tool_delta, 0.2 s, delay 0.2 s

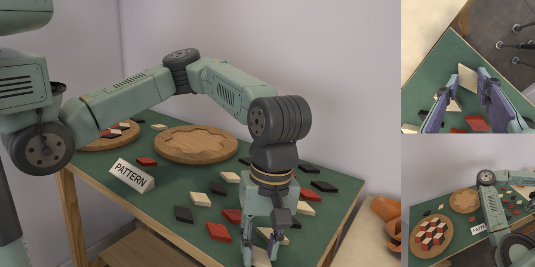R 115 379 382, 0 100 0, -100 0 -3, 33. Base. Camera 1270, 1 38 92, 100 -3 0

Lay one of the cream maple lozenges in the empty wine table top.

R462502463500500497492 B500500500
